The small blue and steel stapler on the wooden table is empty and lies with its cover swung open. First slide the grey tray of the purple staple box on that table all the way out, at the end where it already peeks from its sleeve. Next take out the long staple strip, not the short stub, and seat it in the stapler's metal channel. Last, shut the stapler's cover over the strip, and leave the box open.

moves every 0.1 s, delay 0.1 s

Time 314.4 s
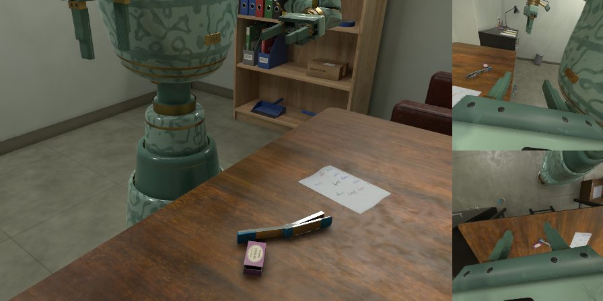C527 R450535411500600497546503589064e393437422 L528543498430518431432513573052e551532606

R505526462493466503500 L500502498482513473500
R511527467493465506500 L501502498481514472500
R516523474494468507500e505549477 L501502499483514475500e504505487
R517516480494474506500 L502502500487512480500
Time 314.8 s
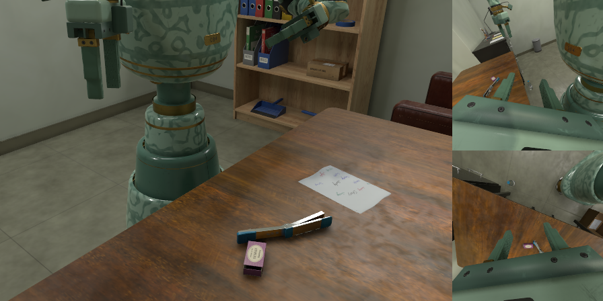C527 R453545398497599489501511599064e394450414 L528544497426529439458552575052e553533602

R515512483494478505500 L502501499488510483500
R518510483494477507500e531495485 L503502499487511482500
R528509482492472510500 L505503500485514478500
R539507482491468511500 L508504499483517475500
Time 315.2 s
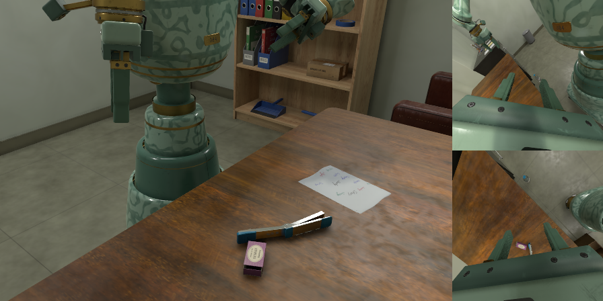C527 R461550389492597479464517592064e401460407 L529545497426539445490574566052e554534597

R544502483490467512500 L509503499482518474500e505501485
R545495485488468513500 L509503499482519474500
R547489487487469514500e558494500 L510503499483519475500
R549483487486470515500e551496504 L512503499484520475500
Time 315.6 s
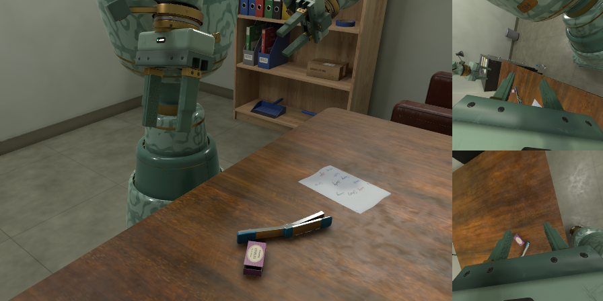C527 R480550381488590459422517560064e430452402 L533547496429554454538584539052e557534591

R550477489484471516500e546499506 L514502498484521475500
R546473492484475515500e537503506 L514501498485522476500
R537475495487481512500e527505505 L515501499486522476500
R525482497490488508500e516504503 L517500499486523475500
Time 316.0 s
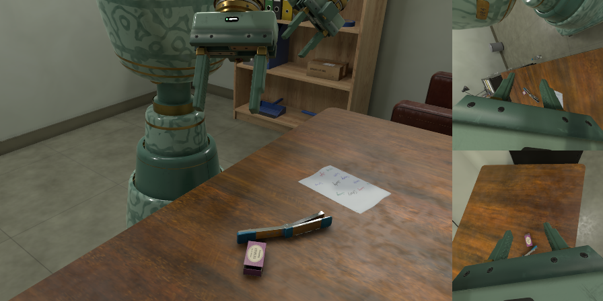C527 R500540376489576435402504522064e450451404 L540548495438568461574568501052e560533585

R511491499495495504500 L518499498487524475500
L520498498489524476500
L522497498490524476500
L522496498490525476500e506495487
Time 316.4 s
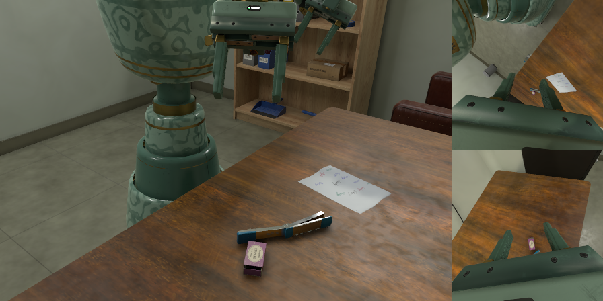C527 R505537376490571430401499514064e455452405 L548547494453582467586533460052e564531579

L523494498491526476500e506495486
L525493497493526476500e508492486
L526492497495527476500e508491487
L526490498496527476500e508491488
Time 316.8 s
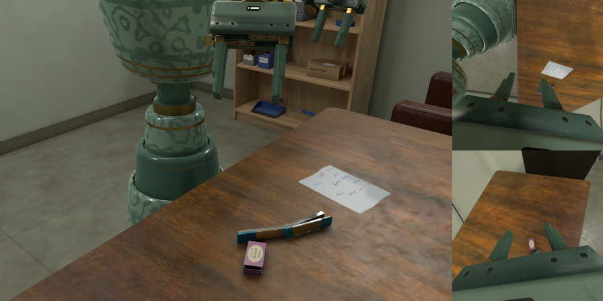C527 R505537376490571430401500514064e455452405 L559545493472592471567497426052e568528574

L527487498497527477500e508491488
L528485498498527476500e509488489
L528484498500527476500e513482493
L528482498502527476500e515477495
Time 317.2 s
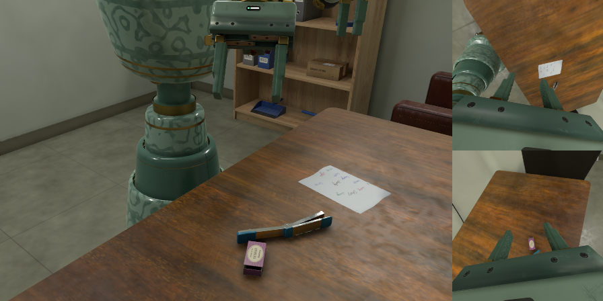C527 R505537376490571430401500514064e455452405 L571539492495597475525477406052e571524568

L529479498504527476500e516474497
L529476499505527476500e515474497
L529474499507526476500e514474498
L526475499507523478500e510478496
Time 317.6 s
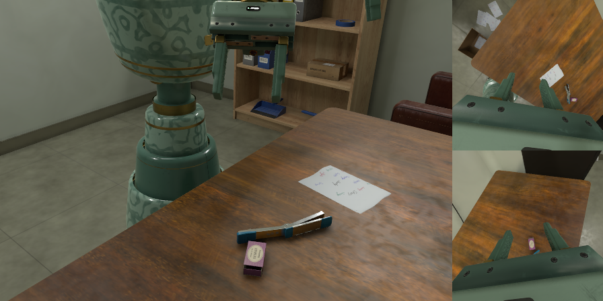C527 R505537376490571430401500514064e455452405 L585529491521595478477483404052e578513567

L521478500507518482500e508481499
L513485500505512488500e507484501
L506493500502506495500
hold
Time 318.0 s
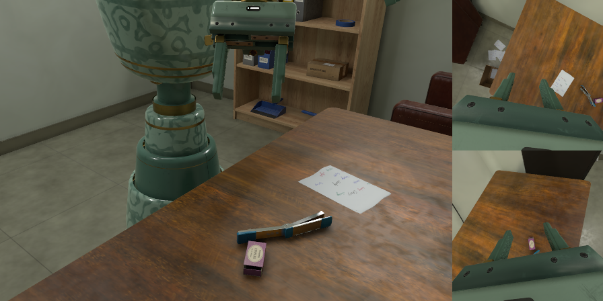C527 R505537376490571430401500514064e455452405 L593521491537591480452500412052e582503566

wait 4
R499499500
hold
hold
hold
R500503500500499500500e503498502 L500502500e503496502
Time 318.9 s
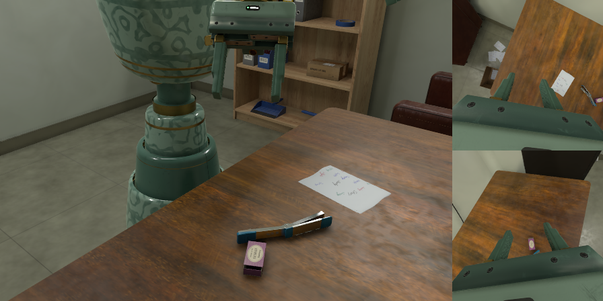C527 R505537376490571430401500514064e455452405 L593521491537591480452500412052e582504566

R500509500e508498504 L500508500e506495505
R500514501e508505503 L500514501e508499505
R500518501e505514499 L500519500e508504504
R500523500e505519497 L500523500e507509504
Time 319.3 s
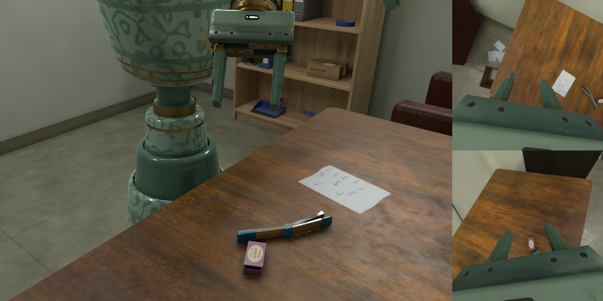C527 R505542376490571430401500513064e458455406 L593526491537591480452500412052e585503568

R500526500e507521497 L499525500e506512503
R500523500e505519497 L500523501501500501500e506513501
R500519500e504517497 L500520500e506513500
R500518500e503516497 L500518500e506512500
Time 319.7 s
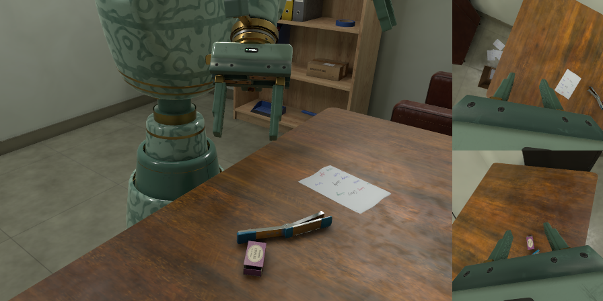C527 R505552376490571430401499513064e459462405 L593536491537591480452500412052e587508569

R499519500e504517497 L499519501e506513501
R499518501e503516497 L499518501e506514501
R500517501e503516497 L500517500e506514500
R500519500e504517497 L500518500e506514500
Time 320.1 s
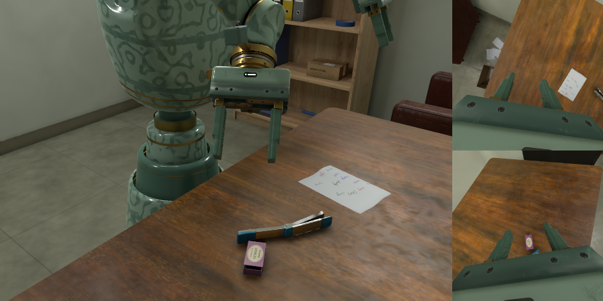C527 R505560376490571430401500513064e461469403 L593545491537591480452500412052e590514569

R500518500e504516497 L500518500e506514500
R500518500e504516497 L499519500e506514500
R500517500e504515497 L499517500e506513499
R500517500e504515497 L500516501e506513500
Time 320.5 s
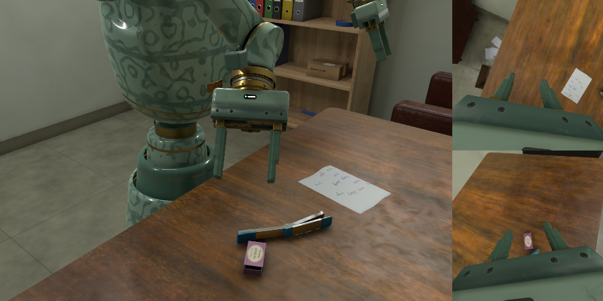C527 R505569376490571430401500513064e463476402 L593553491536591480452500412052e592520569

R499518501e504515497 L500517501e506513500
R499518501e504515497 L500518501e506513499
R500517500e504515497 L499517500e507513499
R500516500e503515496 L499516500e507512499
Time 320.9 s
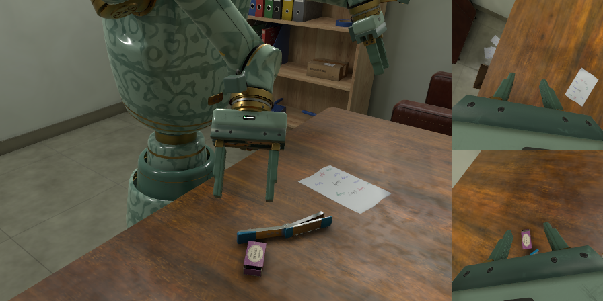C527 R505577376490571430401500513064e464483400 L593561491537591480452500412052e595526569

R499513501e502513497 L499514501e507510499
R499508501e500509498 L499509501500500499500e507505499
L499502501e504499500
R499499500 Le501498501
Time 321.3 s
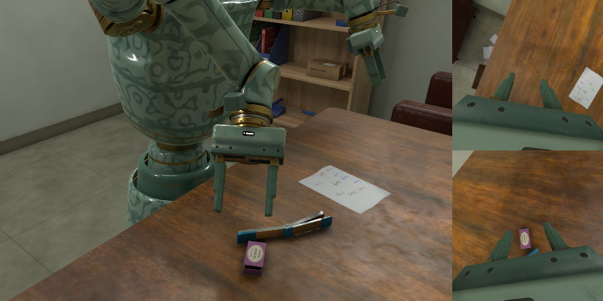C527 R505583376490571430401500513064e465489399 L593567491537591480452500412052e598530568

hold
hold
hold
R491493489497503499500e484506493
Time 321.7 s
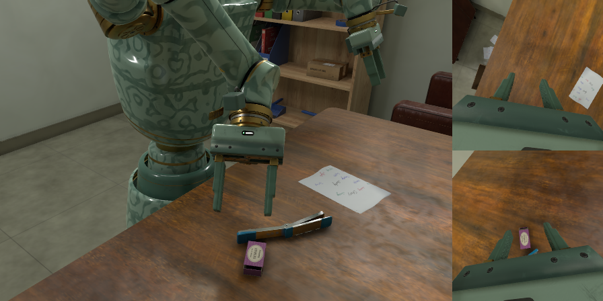C527 R505582376490571430401500513064e465489399 L593567491537591480452500412052e598529568

R480484476495506499500e465511487
R468476466493509499500e451511487
R458471460491512499500e450506493
R451472461491514499500e452501499
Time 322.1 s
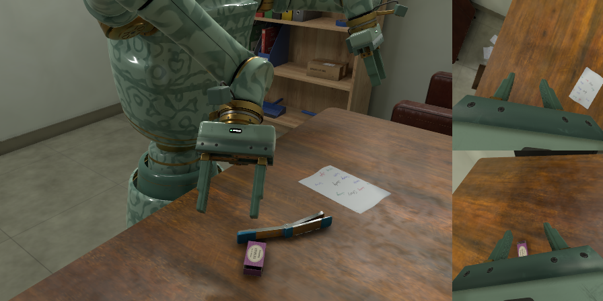C527 R494575364484565426403503524064e446492395 L593567491537591480452501412052e598529568

R447474464492514499500e452501503
R442478468494515499500e450506505
R438484473495516499500e448515506
R435492480496516499500e447521509
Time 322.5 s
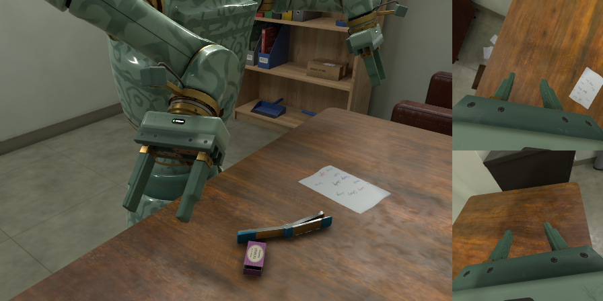C527 R474565351471559425409507541064e429494396 L593567491537591480452500412052e598529568

R433502486499517499500
R438518495502516498500
R446534504505514497500
R467548513509510497500
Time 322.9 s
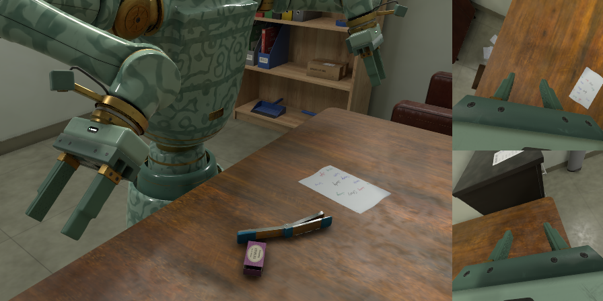C527 R446567345456560433421511561064e406506401 L593567491537591480452500412052e598529568

R490556520512505497500e494536498
R513556522512499497500
R530549521510495497500e499595507
R544539521508491498500
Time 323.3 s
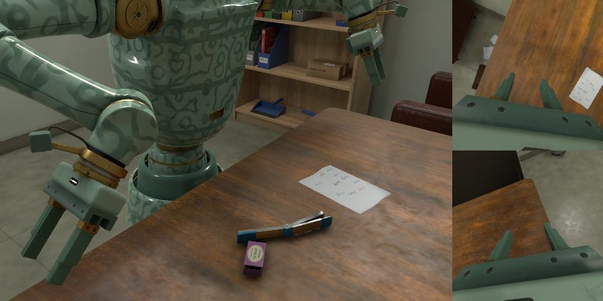C527 R441589352455571447426504568064e402524402 L593567491537591480452501412052e598529568

R557529519506488499500
R564519518504485499500
R566510517501484499500
R568504519500483499500
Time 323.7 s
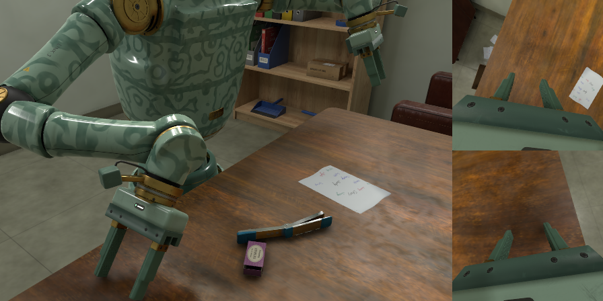C527 R464602359465577447416499555063e413557405 L593567491537591480452501412052e598529568

R572501520500481500500
R572494518497481501500
R566486517494482501500
R550482513493486501500
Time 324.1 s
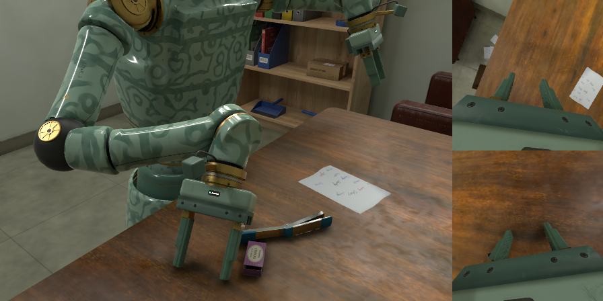C527 R498601368482576437404500527064e439571406 L593567491537591481452501412052e598529568

R536484510493489501500 L498498500
R519490505496493500500 L499500500
R505496502
R500499501
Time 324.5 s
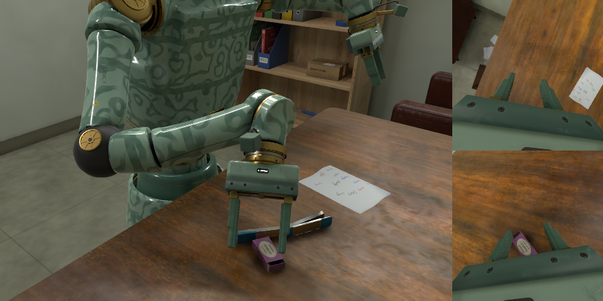C527 R511595372490571430401500514064e446572406 L593567491537591480452501412052e598529568

hold
R500500500
hold
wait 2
R502500502500493500482
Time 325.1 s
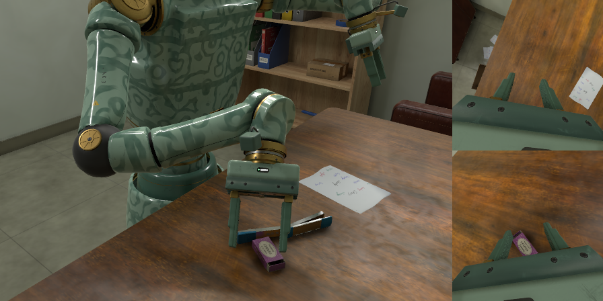C527 R511595372491571430401500513064e446572406 L593567491537591480452501412052e598529568

R506501503499485500500
R508502505499478500500 L499499500
R510503507500473500494
R509506506500475499500
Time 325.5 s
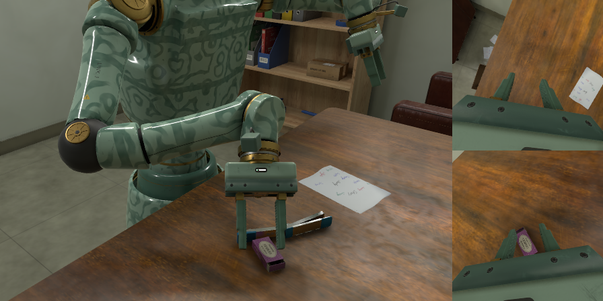C527 R513596373505570429400500493046e440567403 L593567491537591480452501412052e598529568

R507508505500481499500
R504509504500489500500
R501508502
R499505500
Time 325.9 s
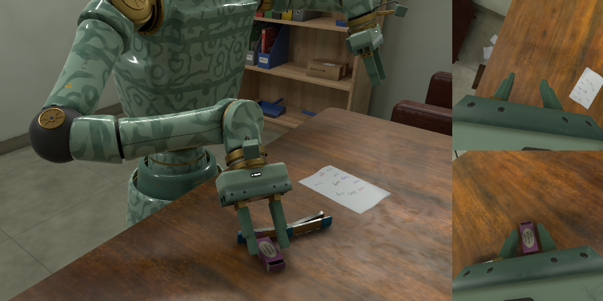C527 R516600375524570433406500466040e432562401 L593567491537591480452501412052e598529568

R499502500501500499486
hold
R500499500500500500500
hold
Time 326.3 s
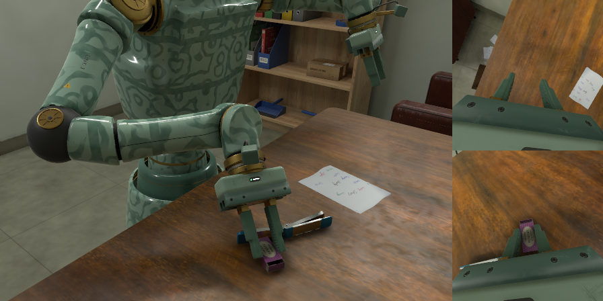C527 R516601375525571434406501465028e431562401 L593567491537591480452501412052e598529568

hold
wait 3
R500494501
R500487501 L498499498499499501500
R501481503500498500500 L491499488499496505500
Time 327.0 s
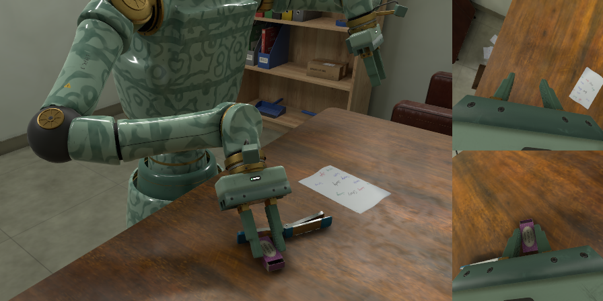C527 R516600375525571434406500465028e431562401 L593567491537591480452501412052e598529568

R504478507500494500500 L482500475499492509500
R510480516500486500500 L473501461499487514500
R517483527500477500500 L466502451499483518500
R522487535500470500500 L463504447499482520500
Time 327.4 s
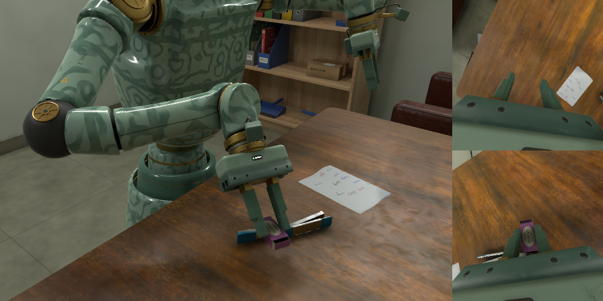C527 R519592379532571437411500455028e431559399 L585567480527595483464493407052e598527555

R524491541500466500500 L463506447500482520500
R525493545500464499500 L463508447501481519500
R525494545500463499500 L463510447502481518500
R524497546500463499500 L463513447503482518500
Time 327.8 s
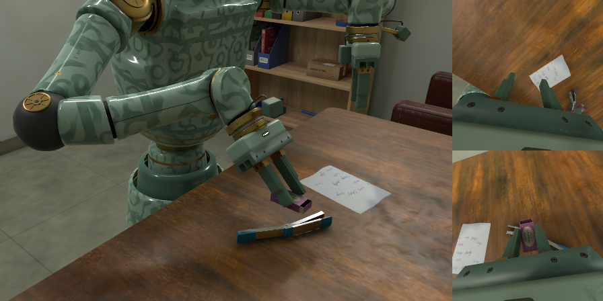C527 R529587396558571459442500418028e429555398 L569570456502599488495488401052e592526530

R523499546500463499500 L465515449504483518500
R522502547500463500500 L471518458504485514500
R521503546500464500500 L479521470502489510500
R517503538500470499500 L489519483500494506500
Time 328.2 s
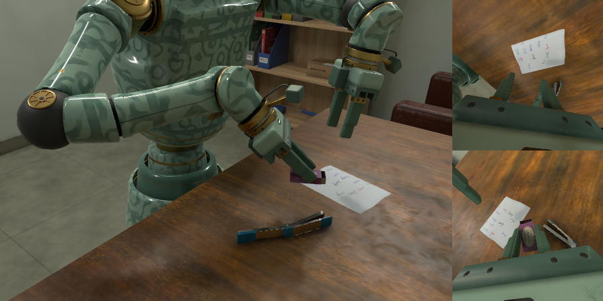C527 R539587416570571495494499400028e432554396 L555577435480598493522498403052e579530509

R512502529501478499500 L496515494
R506501516501488500500 L499508499499499500500
R502500505
hold
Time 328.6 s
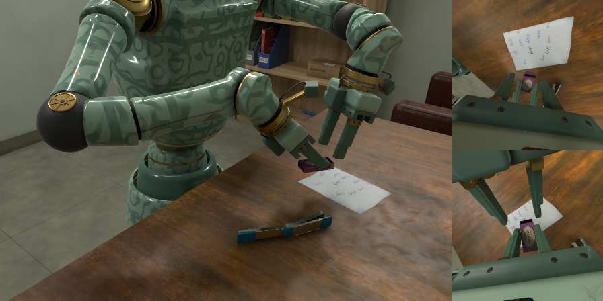C527 R545589428568571519527500404028e439554396 L552584430475597493528500404052e575535506

hold
hold
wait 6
L503508500500500500490
L505516499500500500488
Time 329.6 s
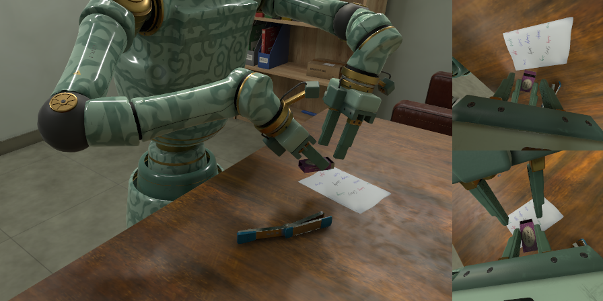C527 R545589428568571519527500404028e439554396 L552584430475597492528499404052e575535506

L504516499
L502512500
L500507500
L500502500500500500484
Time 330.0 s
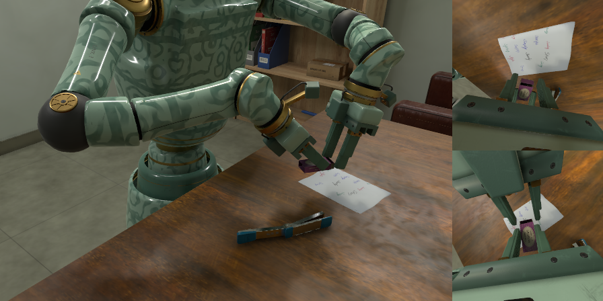C527 R545589428568571519527500404028e439554396 L553590430475597492528500404040e574538506

hold
L501499501
L504499502
L508500503
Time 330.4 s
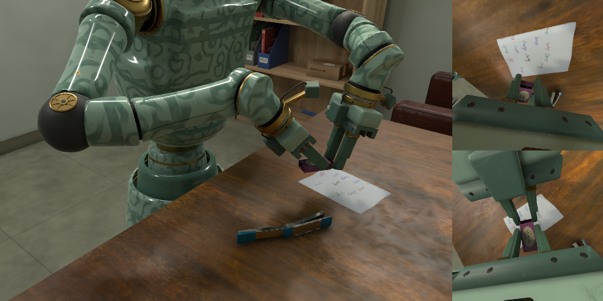C527 R545589428568571520528500404028e439554396 L554591430475597493528500404027e574539506

L513500504
L516499505
L516499505
L513499504
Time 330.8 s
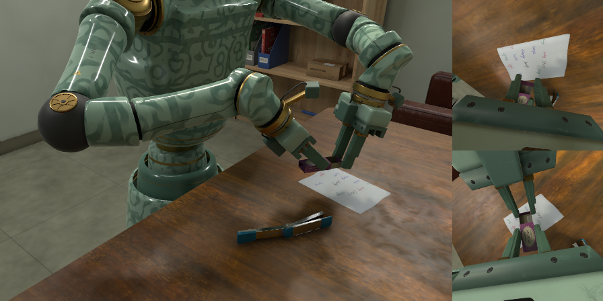C527 R545589428568571520528500404028e439554396 L559591432475596493528500404027e575539508

L509500503
L505500502
hold
R499499500500500500492 L502499501500500499511
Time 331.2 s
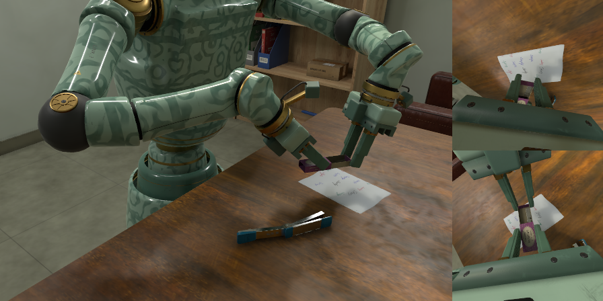C527 R545589429568571520528500404028e439555396 L563591433474596492528500404027e577539509

hold
R498499500
R499499501500500500504
L499499500
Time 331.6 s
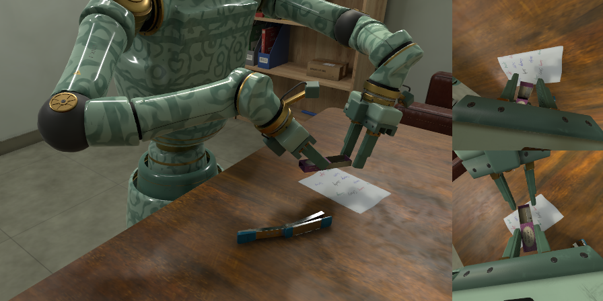C527 R545589428568571520528500404027e439554396 L563591433475597493528500404038e577539509

L495492499501500497500
L491485498502500492500
L485489497504500485500
L481496495506500480500
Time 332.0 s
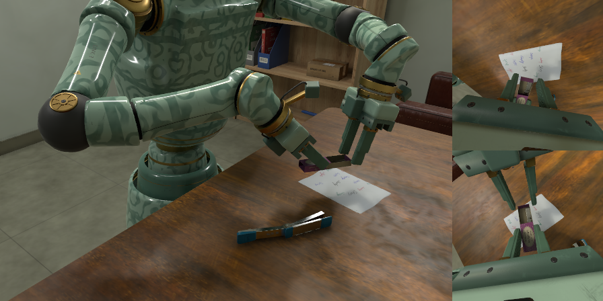C527 R545589429568571520528500404026e439554396 L562588432481598494528500404038e576536508

L487499496504500486500
L496499499
hold
L500499501500500500500
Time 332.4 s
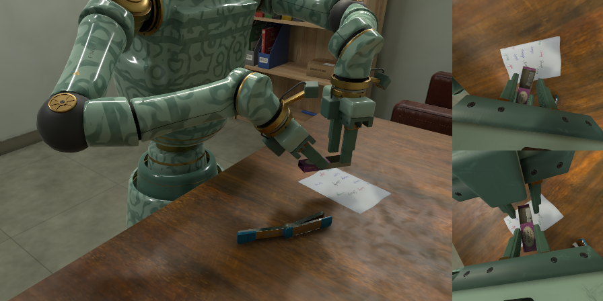C527 R545589429568571520528500404026e439554396 L557587431500600499528499404038e571531502

hold
hold
hold
L500500496500500500479
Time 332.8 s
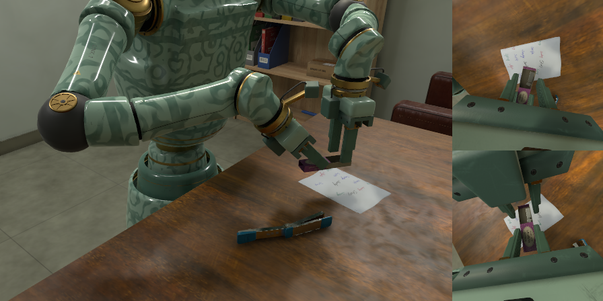C527 R545589429568571520528500404026e439554396 L557587431500600499528499404038e571531502

L501500493
L501501495
L500502499
L500505500
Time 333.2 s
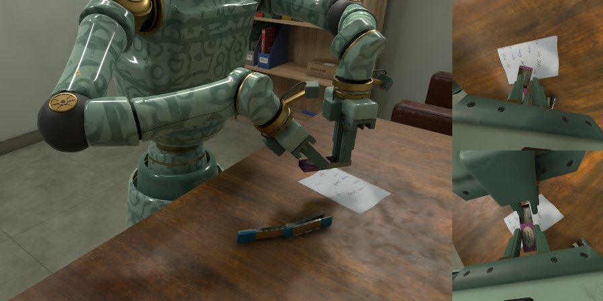C527 R545589428568571520528500404026e439554396 L557587429500600500528500404017e569531500

L500506500
L499506500
L499505500
L500504500
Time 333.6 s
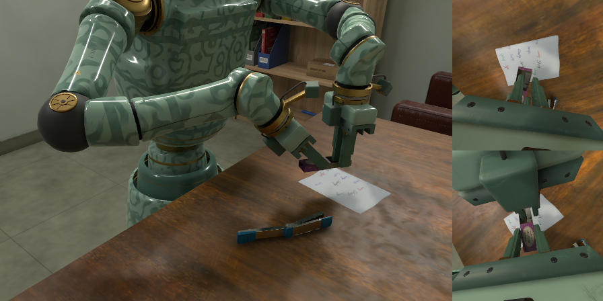C527 R545589429568571520528500404026e439554396 L557590429500600500528500404017e568533500

L501502499
L501500498
L501499498
L501499499
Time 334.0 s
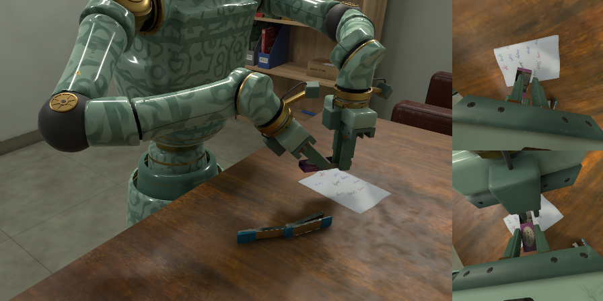C527 R545589428568571519527500404026e439554396 L557591428500600500528500404017e567534500

L502500500
L503500501
L503500501
L502499503
